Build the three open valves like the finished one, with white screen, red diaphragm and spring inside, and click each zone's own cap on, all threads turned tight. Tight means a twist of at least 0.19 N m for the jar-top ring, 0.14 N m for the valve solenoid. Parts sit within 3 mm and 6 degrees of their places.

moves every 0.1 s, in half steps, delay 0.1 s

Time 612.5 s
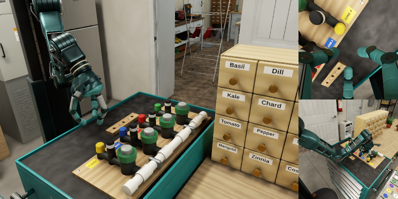C525 R452594421500600499414501551042t500471652i525514652m474515652e414577477

done
